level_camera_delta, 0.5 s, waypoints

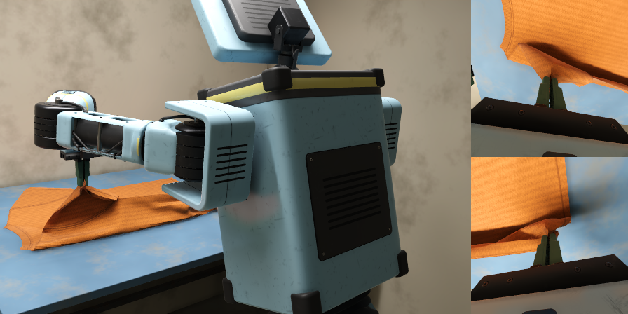R -26 551 1562, 4 100 -8, 77 2 64, 3. L -399 468 1286, 3 100 -5, 77 1 64, 4. Base. Camera 1437, 2 27 96, 100 -8 0

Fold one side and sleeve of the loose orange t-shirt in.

R493503508497500497498 L484507520497500498497 B500500500
